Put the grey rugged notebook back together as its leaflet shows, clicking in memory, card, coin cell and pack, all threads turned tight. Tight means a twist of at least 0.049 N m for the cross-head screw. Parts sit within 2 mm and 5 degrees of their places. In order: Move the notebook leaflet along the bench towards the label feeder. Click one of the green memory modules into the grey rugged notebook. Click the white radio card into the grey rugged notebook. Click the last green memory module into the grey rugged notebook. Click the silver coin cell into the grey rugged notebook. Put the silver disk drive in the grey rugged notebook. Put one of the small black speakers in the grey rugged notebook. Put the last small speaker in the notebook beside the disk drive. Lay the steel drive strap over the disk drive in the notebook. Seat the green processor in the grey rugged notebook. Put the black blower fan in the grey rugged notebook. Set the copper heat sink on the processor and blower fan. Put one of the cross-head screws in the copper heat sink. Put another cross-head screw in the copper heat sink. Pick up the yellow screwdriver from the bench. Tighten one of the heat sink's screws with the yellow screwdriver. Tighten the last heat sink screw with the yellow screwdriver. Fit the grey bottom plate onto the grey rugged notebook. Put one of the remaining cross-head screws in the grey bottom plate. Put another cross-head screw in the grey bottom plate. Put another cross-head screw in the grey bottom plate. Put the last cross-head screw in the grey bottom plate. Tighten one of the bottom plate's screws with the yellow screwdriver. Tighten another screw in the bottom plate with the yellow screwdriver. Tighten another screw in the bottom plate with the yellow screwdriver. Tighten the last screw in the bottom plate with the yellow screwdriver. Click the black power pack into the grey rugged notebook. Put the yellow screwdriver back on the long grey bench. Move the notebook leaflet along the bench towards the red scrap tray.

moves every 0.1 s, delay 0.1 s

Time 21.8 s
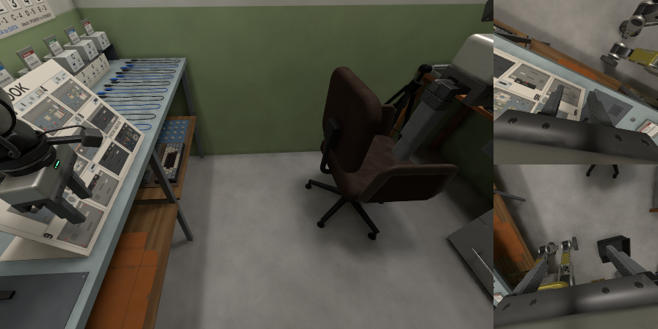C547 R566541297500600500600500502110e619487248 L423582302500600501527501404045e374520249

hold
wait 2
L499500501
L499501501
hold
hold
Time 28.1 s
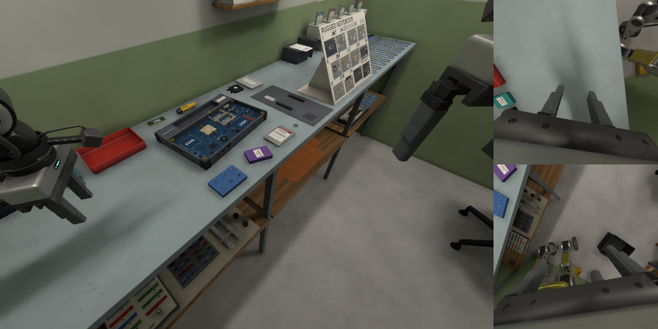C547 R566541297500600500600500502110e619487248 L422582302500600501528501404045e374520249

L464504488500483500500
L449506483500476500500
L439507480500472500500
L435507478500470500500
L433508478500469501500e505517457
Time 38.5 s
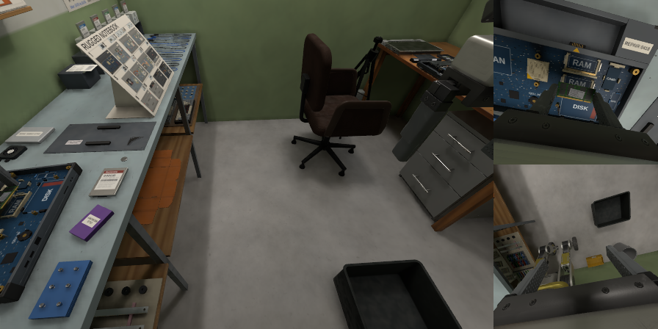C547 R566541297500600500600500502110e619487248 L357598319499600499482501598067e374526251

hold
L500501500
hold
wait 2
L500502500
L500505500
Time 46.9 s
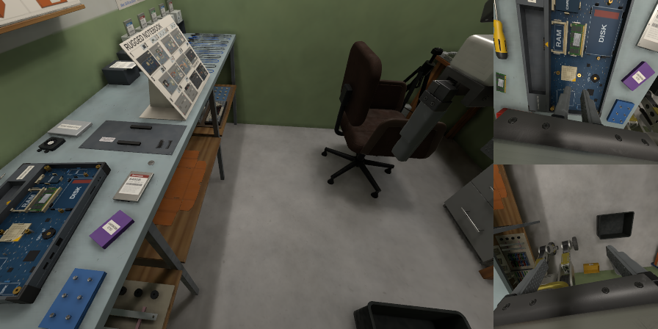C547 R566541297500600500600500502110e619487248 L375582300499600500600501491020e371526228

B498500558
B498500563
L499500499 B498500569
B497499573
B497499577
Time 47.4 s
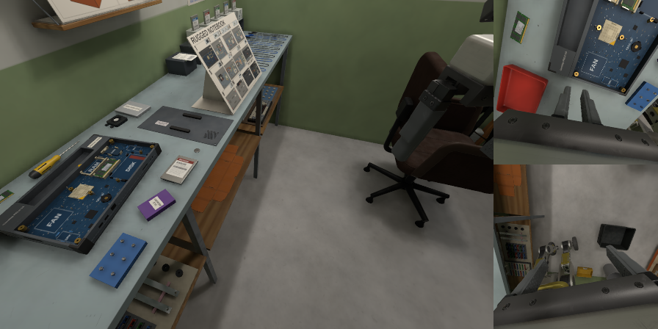C547 R566541297500600500600500502110e619487248 L375582300499600500600501491020e371526227

R500500500 B497500580
B497500582
B497500583
B497500583
B497500583
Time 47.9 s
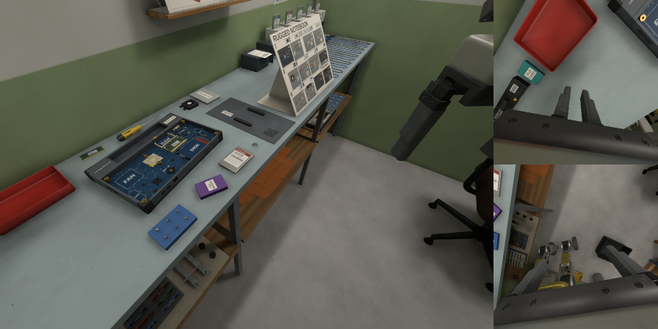C547 R566541297500600500600500502110e620487245 L375582299499600500600501491020e372526231

B497500582
B497500580
B497499576
B497499572
B498500568
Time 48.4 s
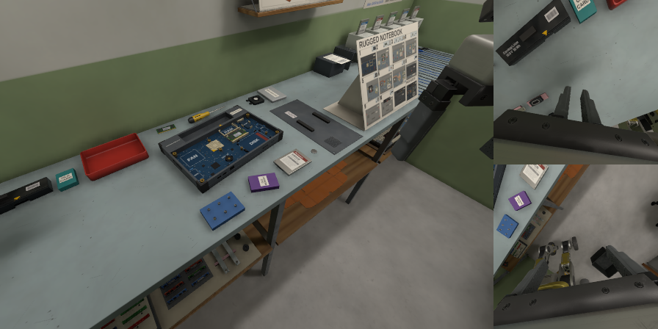C547 R566541297500600500600500502110e619487248 L375582299500600500600500491020e372526227

B498500563
B498500556
B498500550
L501500501 B499500543
B499500536
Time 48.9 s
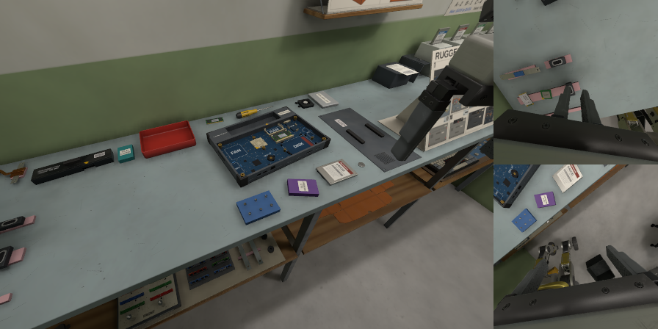C546 R566541297500600500600500502110e619487247 L375582300499600501600501491020e371526230

R501500500 B499500528
R501500499 B499500519
B499500511
L501500501
hold
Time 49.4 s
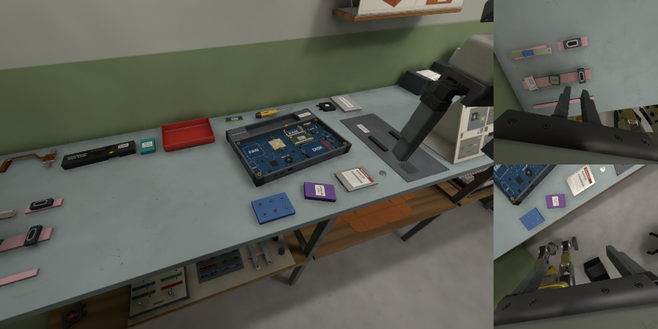C547 R566541297500600500600500502110e619487248 L375582300500600500600501491020e371526228

hold
hold
hold
L493502498500497500522
L485505495500494500500
L472510490500488500500
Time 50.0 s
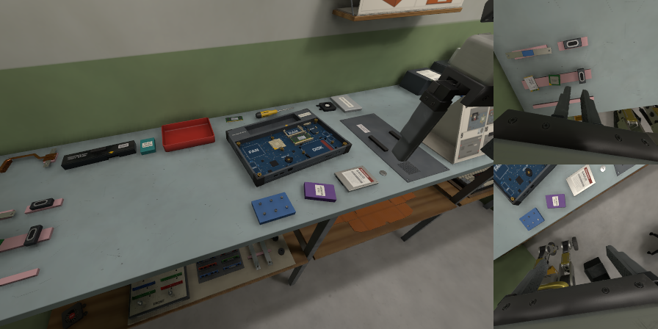C547 R566541297500600500600500502110e619487248 L375582300499600500600501491020e371526228

L460514486500483500500
L451517483500480500500
L448519481500478500500
L454519483500480501500
L464519487500485501500
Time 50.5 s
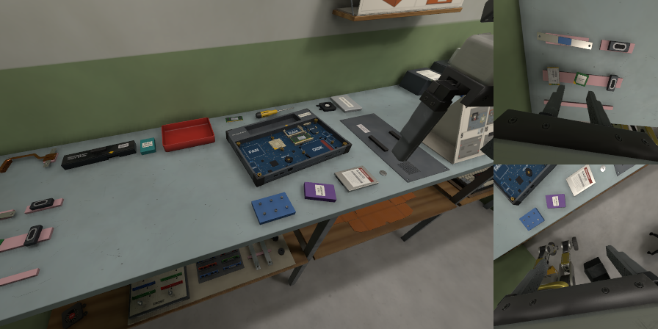C547 R566541297500600500600500502110e619487248 L356589293500600500598500519042e372526223

L478519493500491500500
L489519497501495500500
L496517499
L499515500
L500511500
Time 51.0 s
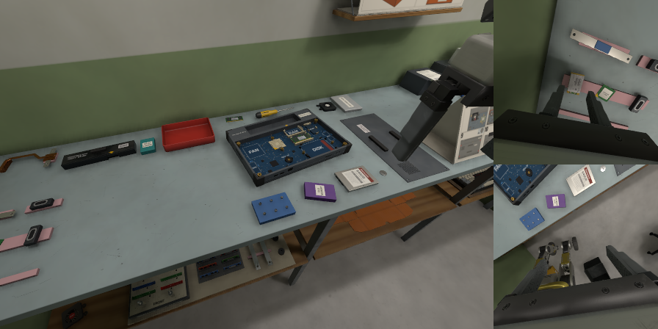C547 R566541297500600500600500502110e619487248 L342600288500600500592500539042e372526225

L500507500
hold
hold
hold
hold
hold
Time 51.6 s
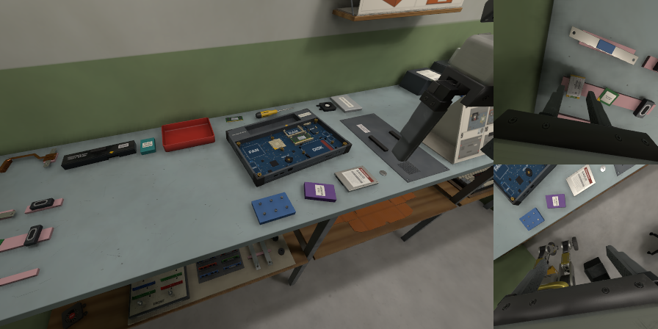C547 R566541297500600500600500502110e619487248 L342604288500600500592500539042e371526226

hold
hold
L500500501
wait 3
L500502500
L500504500
L500508500
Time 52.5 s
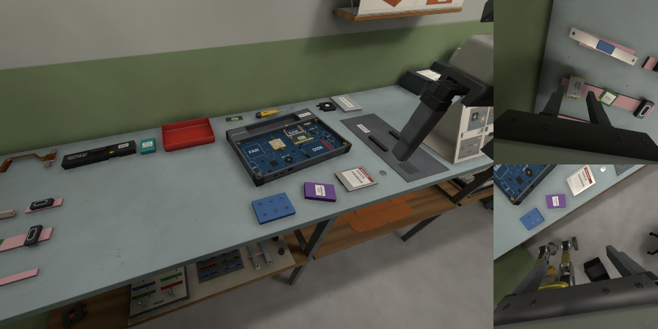C547 R566541297500600500600500502110e619487248 L342604289499600501592500539042e371526226

L499510500
L499510500
L500508500
L500506500
L500503500
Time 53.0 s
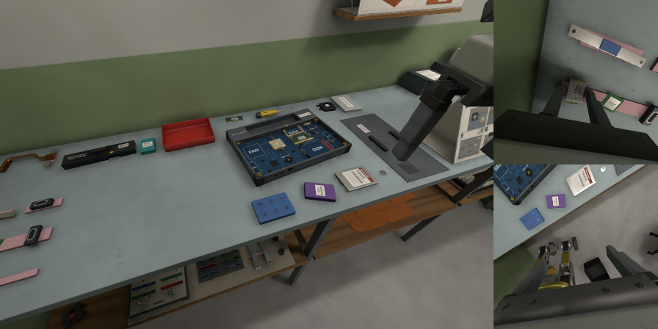C547 R566541297500600500600500502110e619487248 L342609288500600500592500539042e371526228

hold
L500501500499500500460
L500501500499500500460
L499501499500500501471
L500501499
L500501499500500500500
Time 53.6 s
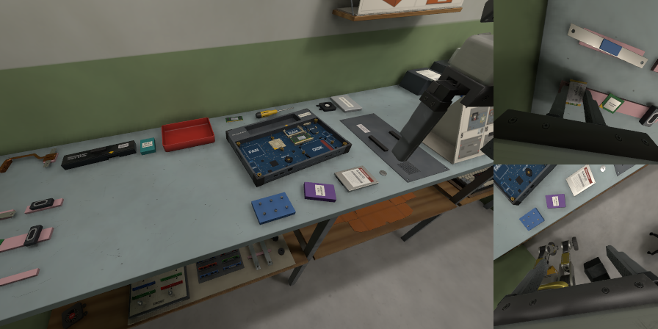C547 R566541297500600500600500502110e619487248 L342609289500600500592500539029e371527229

hold
hold
L500495499
L500488499
L501477501500499500500
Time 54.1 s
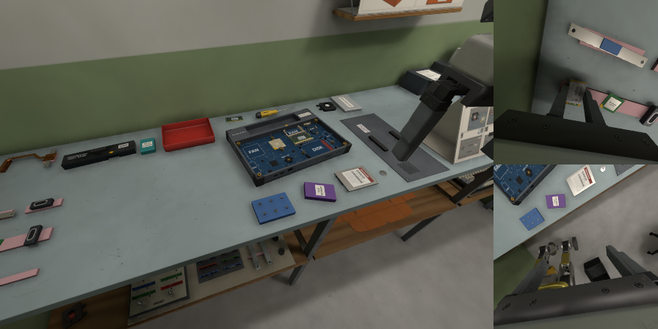C547 R566541297500600500600500502110e619487248 L342609288499600500592501539029e371526228

L504468502500496500500
L514466506500489500500
L526468510500480500500e501501493
L540472515500469500500e500502498
L550477519500460499500e500501505
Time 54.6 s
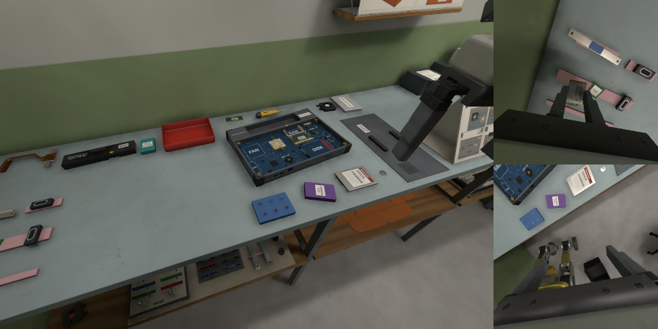C546 R566541297500600500600500502110e619487248 L348593291499600500584501554029e372525223

L552480520500459499500
L548484518499462499500
L536488514499471500500
L523493509500482500500
L510497504500491499500
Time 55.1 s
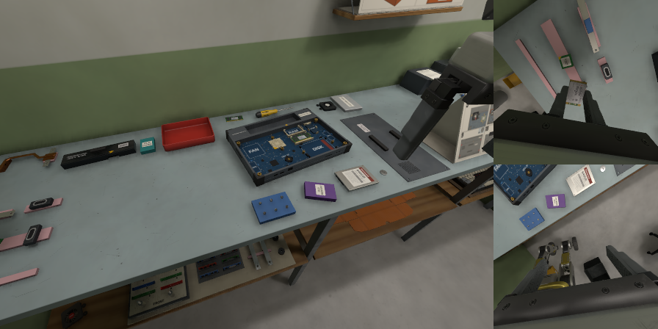C547 R566541297500600500600500502110e619487248 L371583299499600499537501593029e371525228

L503499501
hold
L500500500
B500500499
B498500492
B494500480
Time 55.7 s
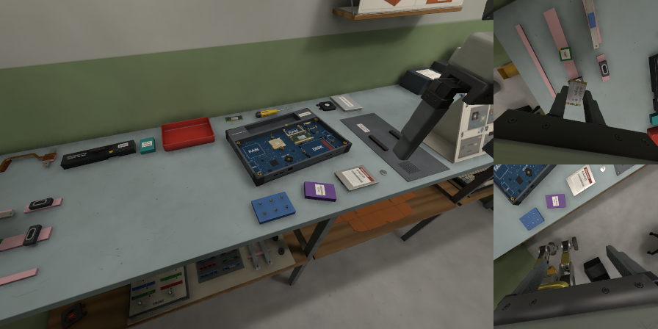C547 R566541297500600500600500502110e619487248 L375582301500600499525501597029e371525229

L501500500 B490500466
R501500499 L501499500 B486501453
R501500499 L501500501 B483501442
B481501434
B480501428
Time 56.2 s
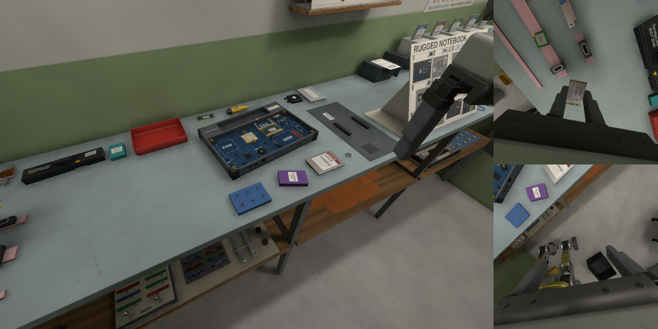C547 R566541297500600500600500502110e618487252 L375582301500600499526501597029e371525227

B479502426
L500500500 B479502427
B480501431
B482501438
B485501447
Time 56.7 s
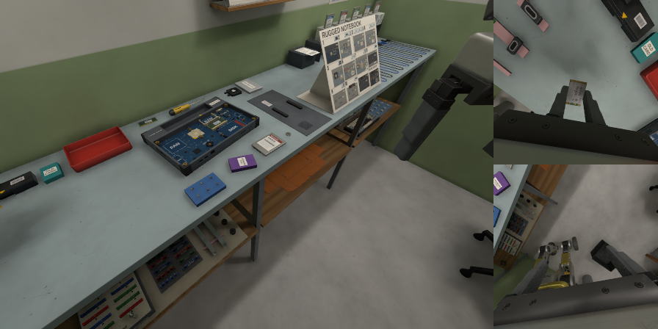C546 R566541297500600500600500502110e618487252 L375582301500600499526501597029e371525228

L499500500501500500500 B488500458
B492500472
B496500486
R499500501 L499500499 B503500491
B513500483
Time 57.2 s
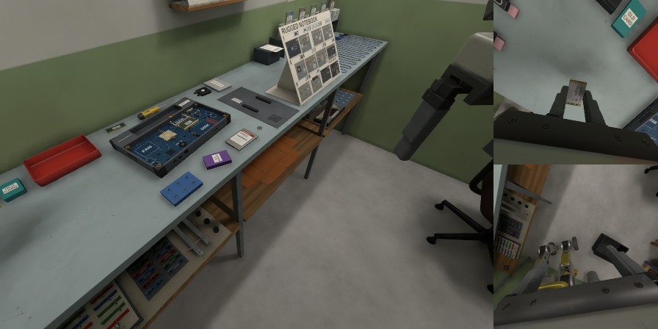C546 R566541297500600500600500502110e619487248 L375581301500600500526500597029e371525229

B523499468
R501501502 L501501503 B533499452
L501500503 B541498440
L501500502 B546497433
B548497430
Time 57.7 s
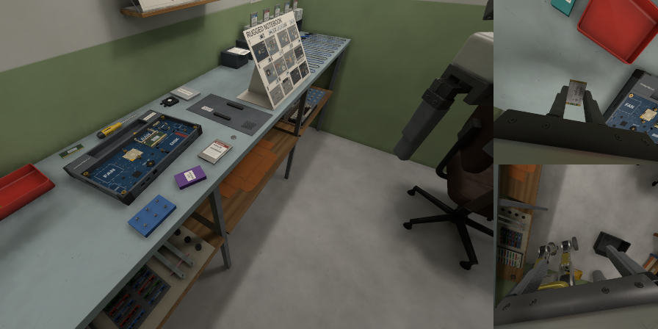C546 R566541297500600500600500502110e619487249 L375582301500600500526500597029e371525223

B548497430
R501500499 B545497434
B539497443
B530498455
B521499469
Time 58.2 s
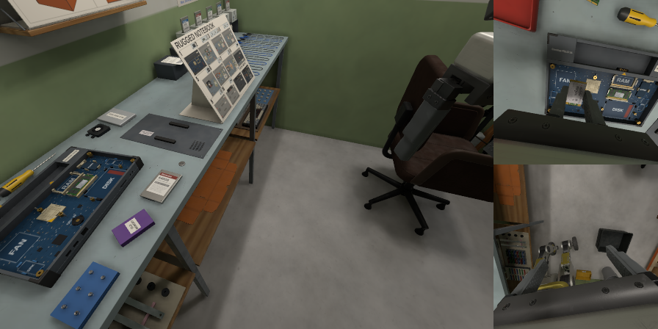C547 R566541297500600500600500502110e619487247 L375582301500600499526501597029e371525229

R499499499 L499500498 B510500484
R498499500 L499500497
L499500497
hold
hold
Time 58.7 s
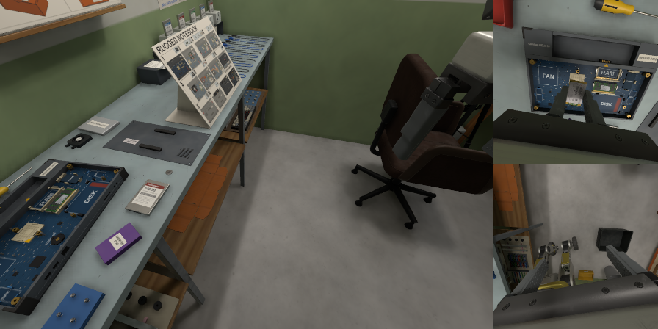C546 R566541297500600500600500502110e619487248 L375582301500600500525500597029e371525229

hold
hold
L501502508
L502506519500499500500
L504511535500497500500
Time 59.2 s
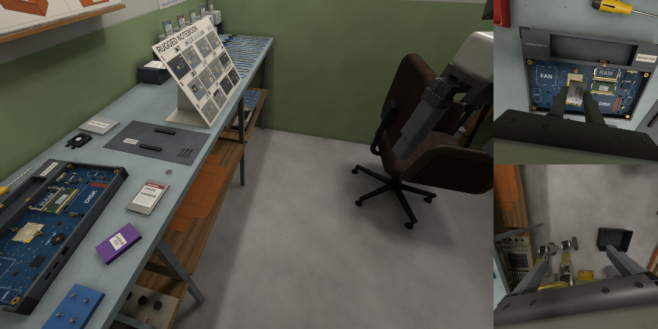C546 R566541297500600500600500502110e619487248 L375582302500600500526500597029e371525230

L506515549500496501500
L507518559500496501500
L507519562500495501500
L506519553501496501500
L505519541501497501500
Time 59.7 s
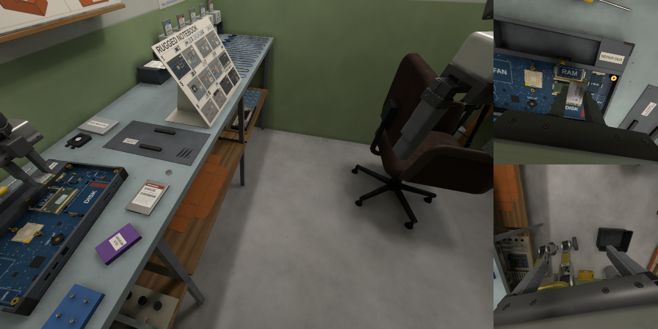C547 R566541297500600500600500502110e619487248 L378591331500600499518501598029e376528257

L503519524
L501517512
L499513503
L499508501
hold
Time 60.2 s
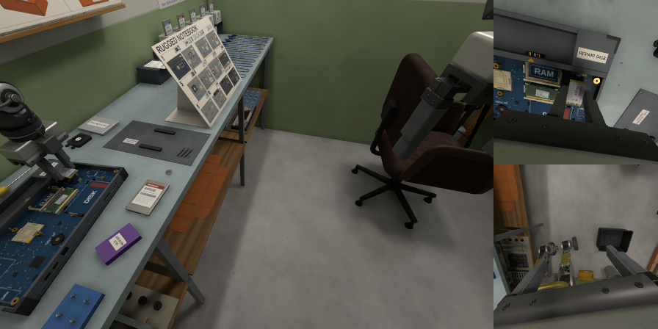C547 R566541297500600500600500502110e619487248 L379600340499600499516501599029e383532269

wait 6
L500500499
hold
hold
hold
L500503499
